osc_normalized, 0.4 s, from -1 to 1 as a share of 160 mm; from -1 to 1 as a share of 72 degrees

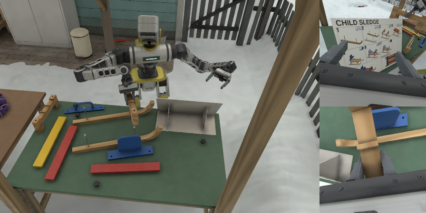R 420 -179 264, 48 6 -87, 11 -99 0, 34. L 317 404 264, 59 -78 -19, -80 -60 -3, 110. Base. Camera 1550 -228 1318, -70 15 -69, 18 98 2

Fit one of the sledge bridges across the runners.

[-0.079, -0.002, -0.002, 0.000, 0.002, -0.030, 0.99, 0.000, 0.000, 0.000, 0.000, 0.000, 0.000, -1.00, 0.000, 0.000, 0.000]
